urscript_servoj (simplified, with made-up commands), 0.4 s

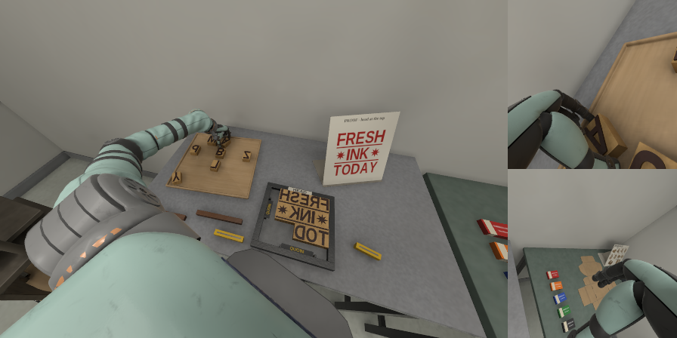R joints 154 78 -109 95 -128 131 -154, 398 -303 1460, 0 0 -100, 77 -64 0, 81, tips 13 -10 103, 18 89 104, 3 90 105. L joints 18 66 -23 73 82 -48 13, 489 532 907, 0 1 -100, -100 -3 0, 37, tips 13 -5 105, 13 -73 106, 6 -36 62. Torso joints 348. Base. Head 35 50. Camera 73 46 1472, 49 37 -79, 58 -81 -2
right: servoj([2.6877, 1.3698, -1.9036, 1.6614, -2.2284, 2.2941, -2.6821])
right: rq_move(0)
right: set_thumb([0.013, -0.010, 0.103])
right: set_index([0.018, 0.089, 0.104])
right: set_middle([0.003, 0.090, 0.105])
left: servoj([0.3220, 1.1602, -0.4025, 1.2785, 1.4366, -0.8345, 0.2224])
left: rq_move(139)
left: set_thumb([0.013, -0.005, 0.105])
left: set_index([0.013, -0.073, 0.106])
left: set_middle([0.006, -0.036, 0.062])
set_torso([0.348])
set_base([0.000, 0.000, 0.0000])
set_head([0.6188, 0.8735])

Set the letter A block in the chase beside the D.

left: servoj([0.3226, 1.1598, -0.4027, 1.2777, 1.4370, -0.8349, 0.2218])
left: rq_move(209)
left: set_thumb([0.013, -0.018, 0.104])
left: set_index([0.013, -0.062, 0.105])
left: set_middle([0.006, -0.036, 0.060])
set_base([0.000, 0.000, -0.0001])
set_head([0.6178, 0.8723])
